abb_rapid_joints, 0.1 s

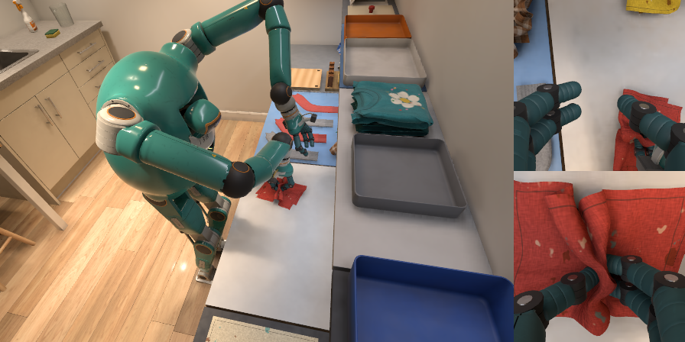R joints 77 24 -87 86 -106 73 91, 397 7 16, -3 0 -100, -98 19 3, 0, tips 0 -7 142, 12 8 144, -12 6 144. L joints 117 43 -122 113 -113 42 6, 484 89 165, 42 -7 -91, -16 -99 0, 32, tips 0 25 146, 12 -24 146, -12 -24 147. Torso joints 485. Base. Camera 526 -729 877, -20 67 -71, 97 22 -7
T_ROB_R: MoveAbsJ [77.3,23.9,-86.7,86.2,-105.5,72.8,91.5], vmax, fine, tool0;
T_ROB_R: g_MoveTo 0.0;
T_ROB_R: Set_thumb [0.0,-7.4,142.1];
T_ROB_R: Set_index [11.5,7.5,144.3];
T_ROB_R: Set_middle [-11.5,6.4,144.0];
T_ROB_L: MoveAbsJ [117.3,43.3,-122.4,112.7,-113.3,42.5,6.2], vmax, fine, tool0;
T_ROB_L: g_MoveTo 32.5;
T_ROB_L: Set_thumb [0.0,25.3,145.6];
T_ROB_L: Set_index [11.5,-24.2,146.3];
T_ROB_L: Set_middle [-11.5,-24.3,146.6];
Set_torso [484.6];
Set_base [0.0,0.0,0.0];

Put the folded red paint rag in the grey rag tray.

T_ROB_R: MoveAbsJ [77.5,24.1,-86.6,86.6,-105.3,73.1,91.7], vmax, fine, tool0;
T_ROB_R: Set_thumb [0.0,13.1,129.7];
T_ROB_R: Set_index [11.5,-10.3,135.3];
T_ROB_R: Set_middle [-11.5,-9.4,135.5];
T_ROB_L: g_MoveTo 32.3;
T_ROB_L: Set_thumb [0.0,25.1,145.5];
T_ROB_L: Set_index [11.5,-24.8,146.5];
T_ROB_L: Set_middle [-11.5,-24.4,146.7];
Set_base [0.1,0.0,0.0];
